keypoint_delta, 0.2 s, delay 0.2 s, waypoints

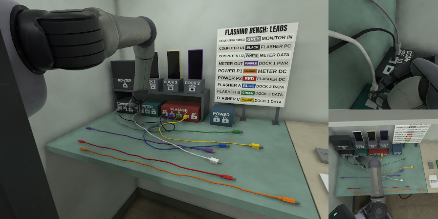R -153 327 946, 30 74 60, -89 -1 45, 0, tips 16 32 102, 13 50 106, 6 37 53, -8 36 47. Base. Camera 362, -2 33 95, 100 5 0

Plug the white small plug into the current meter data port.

R500500496500500500500500500t497519492i505472486m500500500r500500500 B500500500
